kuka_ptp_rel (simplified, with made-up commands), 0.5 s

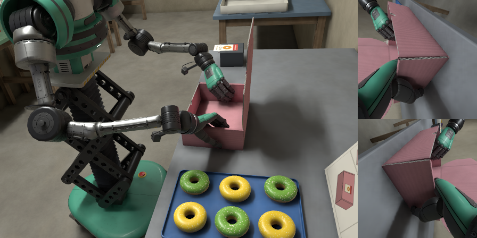R joints 16 39 -16 91 77 -50 -99, 549 -237 827, 63 0 -78, 7 100 5, 10, tips 16 36 124, 21 60 125, 4 61 124, -12 62 122, -27 62 109. L joints 24 19 -31 91 43 -50 -78, 555 48 822, 64 4 -77, -2 100 3, 10, tips 14 -34 124, 21 -58 125, 4 -60 125, -13 -62 121, -27 -61 109. Torso joints 294. Base. Camera 625 -989 1442, -21 80 -56, 98 19 -10

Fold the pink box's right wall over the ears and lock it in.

R: GRIP(39.5)
R: SET_thumb({thumb_x -0.9, thumb_y -17.3, thumb_z 1.2})
R: SET_index({index_x 0.0, index_y 12.4, index_z 1.0})
R: SET_middle({middle_x 0.0, middle_y 12.6, middle_z 0.9})
R: SET_ring({ring_x 0.0, ring_y 11.1, ring_z 0.0})
R: SET_little({little_x 0.2, little_y 14.0, little_z 0.1})
L: GRIP(47.4)
L: SET_thumb({thumb_x 1.0, thumb_y 20.3, thumb_z 0.4})
L: SET_index({index_x 0.1, index_y -20.1, index_z 0.6})
L: SET_middle({middle_x 0.0, middle_y -18.3, middle_z 0.4})
L: SET_ring({ring_x 0.0, ring_y -17.9, ring_z 1.0})
L: SET_little({little_x 0.1, little_y -17.5, little_z 0.1})
